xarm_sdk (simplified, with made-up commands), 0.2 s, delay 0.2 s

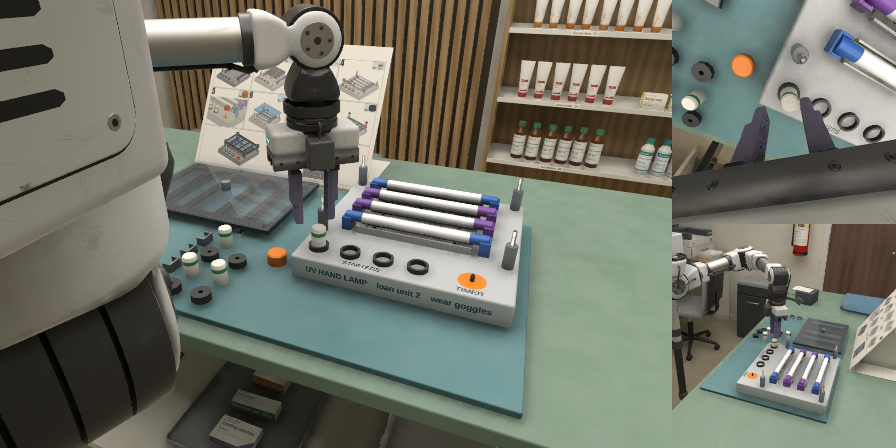R 655 46 109, 0 0 -100, 63 -77 0, 33. Base. Camera 145 -184 394, 82 32 -48, 36 -93 1
arm.set_servo_cartesian([655.4, 45.6, 108.8, 179.8, 0.0, 39.4])
arm.set_gripper_position(258)
base.move(0.0, 0.0, 0.0)

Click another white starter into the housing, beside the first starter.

arm.set_servo_cartesian([610.8, 111.4, 108.3, 179.8, 0.0, 39.4])
arm.set_gripper_position(281)
base.move(0.0, 0.1, 0.0)
